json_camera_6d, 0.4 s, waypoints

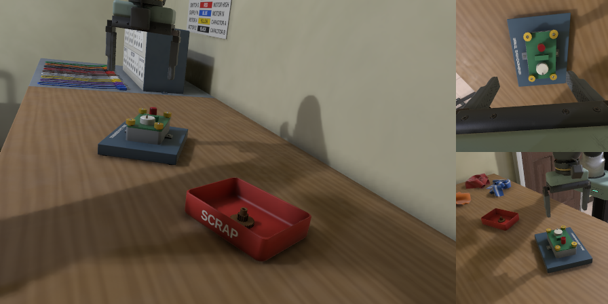R -174 -166 711, -14 94 31, 99 14 4, 110. Camera 256, 14 -94 -32
{"arm": {"position": [-0.174, -0.166, 0.711], "rotation": [0.008, -0.317, 0.948, 0.989, 0.140, 0.039], "gripper": 0.110}}

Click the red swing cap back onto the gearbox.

{"done": true}
